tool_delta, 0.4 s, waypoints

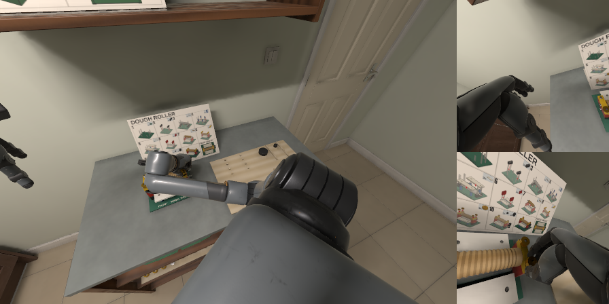R -209 578 417, -2 100 0, 31 1 95, 15, tips 16 31 123, 25 64 124, 6 62 124, -14 43 56. L -476 281 210, 0 100 0, 80 0 -61, 96, tips 17 13 122, 29 -106 123, 6 -107 125, -18 -107 121. Base. Head -53 47. Camera 711, 0 73 68, 100 0 0

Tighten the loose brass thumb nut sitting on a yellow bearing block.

R500500499500499500485t503520493i499490497m500491496r500500500 L501501499500500500500 B500500500
